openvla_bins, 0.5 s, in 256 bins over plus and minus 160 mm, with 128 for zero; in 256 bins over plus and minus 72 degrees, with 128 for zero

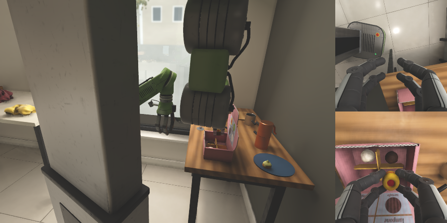R 269 108 904, 10 94 34, 19 -35 92, 19, tips 18 -18 146, 18 17 146, -18 16 147, -18 -16 146. L -11 91 832, -2 94 35, 42 -31 85, 23, tips 18 20 146, 18 -20 146, -18 -20 147, -18 20 147. Base. Camera 1308, 3 -93 -35

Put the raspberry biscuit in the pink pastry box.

144 153 132 127 127 128 8 128 128 128 128 128 128 128 128 128 128 128 128 128 128 128 128 128 128 47 128 128 128 128 128 128 128 128 128 128 128 128 128 128 128
